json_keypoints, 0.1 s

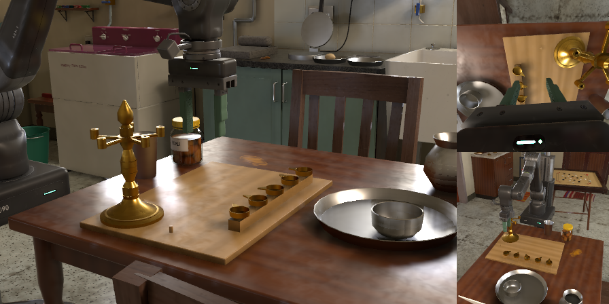R 684 -1 943, 0 0 -100, -100 -8 0, 55. Base. Camera 1293 -809 1181, -55 79 -27, 83 56 -2
{"arm": {"points": [684.7, -0.7, 1062.6, 721.7, 2.0, 942.5, 647.1, -4.0, 942.8]}, "base": [0.0, 0.0, 0.000]}

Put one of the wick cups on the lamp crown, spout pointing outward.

{"arm": {"points": [715.6, 9.8, 1021.8, 748.7, 26.1, 901.6, 681.8, -7.4, 901.9]}}
